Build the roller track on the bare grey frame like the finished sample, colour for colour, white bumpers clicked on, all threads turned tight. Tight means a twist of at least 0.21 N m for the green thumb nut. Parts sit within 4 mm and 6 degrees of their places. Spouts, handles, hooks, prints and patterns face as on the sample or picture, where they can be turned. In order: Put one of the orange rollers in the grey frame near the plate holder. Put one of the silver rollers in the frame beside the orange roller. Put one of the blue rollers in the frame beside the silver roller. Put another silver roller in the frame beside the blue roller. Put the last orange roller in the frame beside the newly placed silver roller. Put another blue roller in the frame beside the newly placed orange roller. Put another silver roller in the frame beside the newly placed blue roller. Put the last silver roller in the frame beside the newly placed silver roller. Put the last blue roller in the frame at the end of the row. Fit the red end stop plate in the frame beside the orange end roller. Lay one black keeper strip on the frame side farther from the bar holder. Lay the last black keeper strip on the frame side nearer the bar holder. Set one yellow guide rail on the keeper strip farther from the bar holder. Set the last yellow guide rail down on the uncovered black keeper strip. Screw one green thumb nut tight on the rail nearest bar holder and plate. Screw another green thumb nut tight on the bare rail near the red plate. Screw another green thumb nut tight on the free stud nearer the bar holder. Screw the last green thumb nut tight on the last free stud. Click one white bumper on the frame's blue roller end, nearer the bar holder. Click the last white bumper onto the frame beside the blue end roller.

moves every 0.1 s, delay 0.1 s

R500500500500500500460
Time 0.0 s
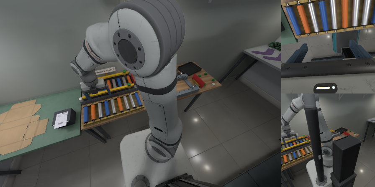C553 R437624335500600499596500528110e502518291

R502503501500500500460
R504507503500500500460
R508516507500499500460
R513526512500499500460
R518535515500499500460
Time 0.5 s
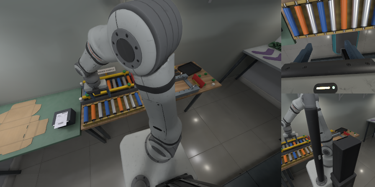C553 R440630338500600499596500529076e500519293

R521540518500498500468
R522542519
R522543519500498500500
R521544518
R520545517501498500500
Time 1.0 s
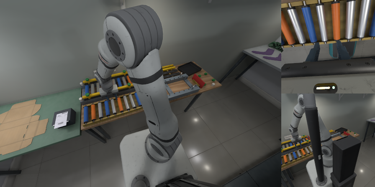C553 R451653348500600499595500531044e494525306

R517544514
R513540510
R507532506
R503522503
R501511500500499500500
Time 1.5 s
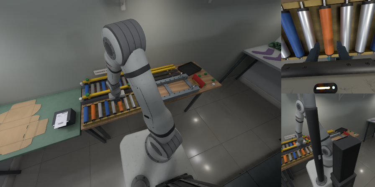C553 R456671353500600499595500533044e487533318

hold
R500500500500500500500
hold
R500500500
R500503500
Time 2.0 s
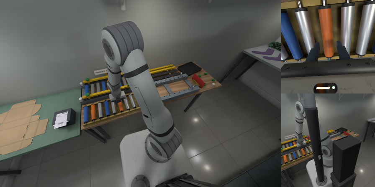C553 R456672353500600499594500533044e487534319

R500508500
R499515500
R499521501
R499521501
R500517501500500500480
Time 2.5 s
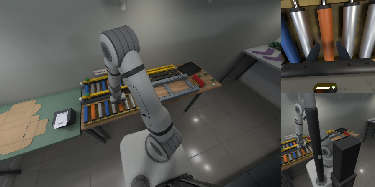C553 R456680353500600499594500533044e483539324

R500510500
R500505500
hold
hold
R500495500
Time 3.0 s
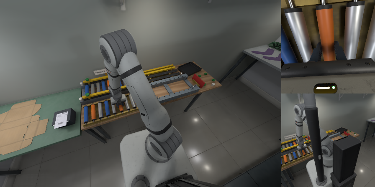C553 R456683353500600499594500533031e481540325

R500487500500500500490
R500472500
R502458501
R510452503
R520454507
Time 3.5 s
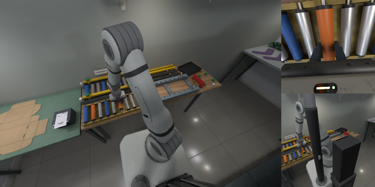C553 R457667354500600499594500533031e490531317

R534467513
R546482518
R552494520
R553498520
R553500520
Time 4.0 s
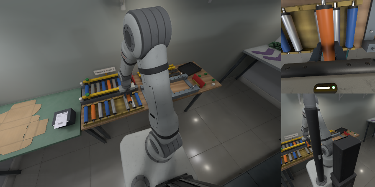C553 R480658363499600499594501533031e505525315

R553500520
R553500520
R553500520
R554500520
R554500521
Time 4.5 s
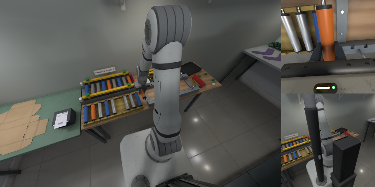C553 R507658373499600499594501533031e518525319

R553500521
R553501520
R554501520
R554500520
R553500520
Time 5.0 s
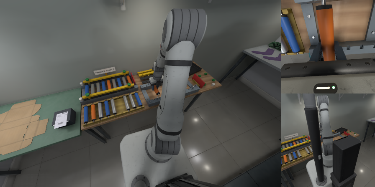C553 R535658384499600499594501533031e531528325

R553500521
R553501521
R554501520
R553500520
R553500520
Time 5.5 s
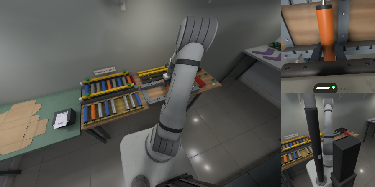C553 R560658393499600499594501533031e541533331

R553500520
R553500519
R552500519
R552500519
R553500520
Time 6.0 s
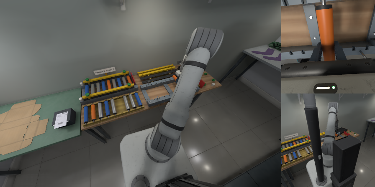C553 R590658405499600499594501533031e558545339

R553500520
R552501520
R550504519
R541516515
R530526510
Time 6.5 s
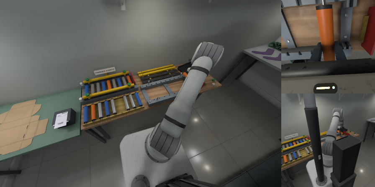C553 R616661415499600499594501533031e572562346

R516525506
R506518503
hold
R499502499
hold
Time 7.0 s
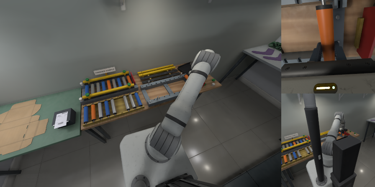C553 R620669417499600499594501533031e576569348

hold
R499505502
R497512504
R496517504
R497517503500500499500
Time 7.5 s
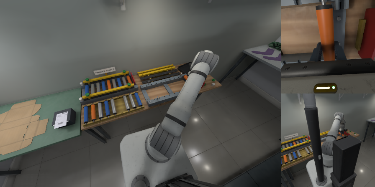C553 R619674418499600499594501533031e576571350

R498514502
R499511501500500500511
hold
hold
R500499500
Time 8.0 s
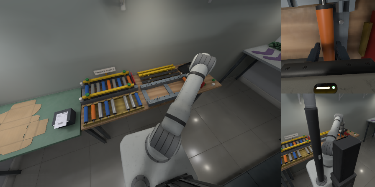C553 R619678419500600499594500533042e576574351

hold
hold
R500494500
R500485500
R498472499
R492464496500500500503
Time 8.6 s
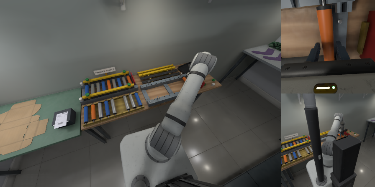C553 R619673418500600499594500533042e575571350

R477468491
R461479485
R451490481
R449496479
R449499479
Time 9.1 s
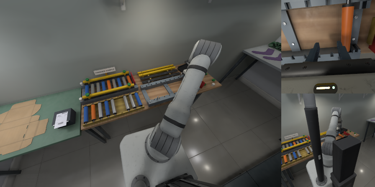C553 R599663411500600500594500533045e564552343

R448500480
R448500480
R448500479
R449499479
R449499480
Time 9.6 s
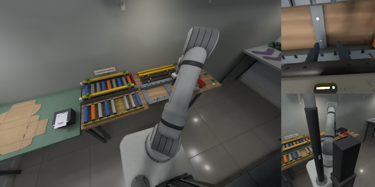C553 R572663399500600499594500533045e549540337

R449500480
R448500480
R448500479
R448499479
R449500480
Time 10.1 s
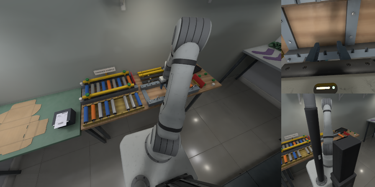C553 R545663388501600499594500533045e536532331

R449500480
R449500480
R448499479
R448499479500500501500
R448500480
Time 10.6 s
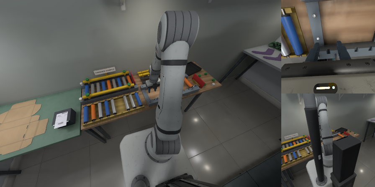C553 R518663377501600499594499533045e522528325

R449500480
R449500480
R448501480
R449504480
R456512483
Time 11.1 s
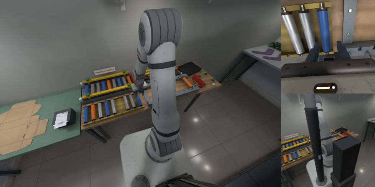C553 R492664366501600500594499533045e509527320

R465519487
R479521493
R491516497
R498508499
R500503500
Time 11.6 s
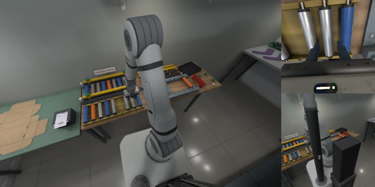C553 R482672362501600499594500533045e501531324

hold
hold
R500505500
R500511500
R500518500
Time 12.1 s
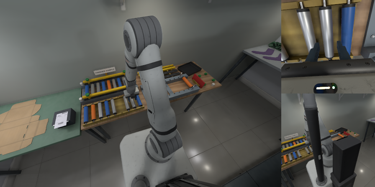C553 R482674362500600499594500533045e500533326

R500522500
R500520500
R500515500500500500479
R501508500
R501504500
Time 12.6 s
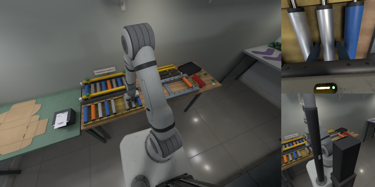C553 R482683362500600499594500533032e497538333

R500501500
hold
hold
R500501500500500500490
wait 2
R500495500
R500487500
R500473500
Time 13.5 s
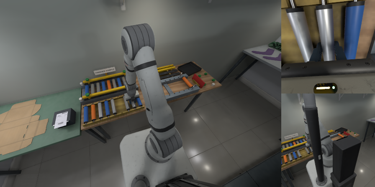C553 R482682362500600499594500533031e498537331

R501460500
R508452503
R517453506
R531466512
R542480517
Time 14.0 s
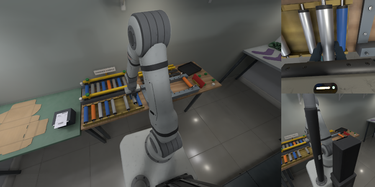C553 R486661364500600499594500533031e509525317

R549492520
R551497521
R551500520
R551500521
R552500520
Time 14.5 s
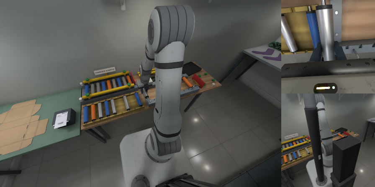C553 R509658374500600499594501533031e519525320

R552500520
R551501521
R551501521
R551500520
R552500521
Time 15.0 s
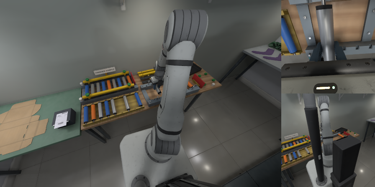C553 R538658386499600499594501533031e533530327

R552500521
R551500521
R551500520
R551500520
R551500520
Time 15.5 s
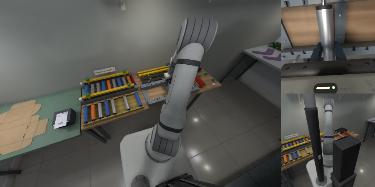C553 R565658397499600499594501533031e547537334

R550500520
R550499520
R551500520
R551501520
R548505519
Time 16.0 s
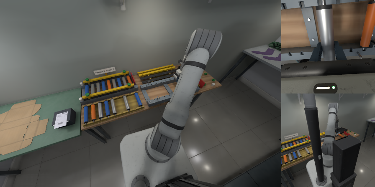C553 R589658407499600499594501533031e558545339

R539515516
R528525511
R514525506
R505517502
R500507500
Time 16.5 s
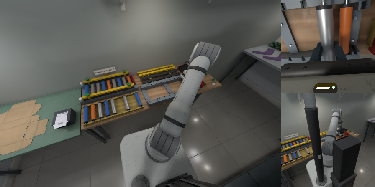C553 R607668414499600499594501533031e568560347

hold
hold
R500499500
R500500500
R500506500
R500512500
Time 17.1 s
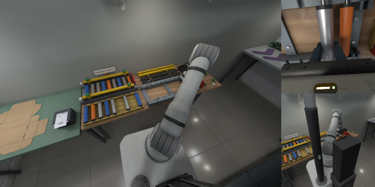C553 R607669414500600499594501533031e569561347

R500517500
R500518500
R500515500
R500511500500500500511
hold
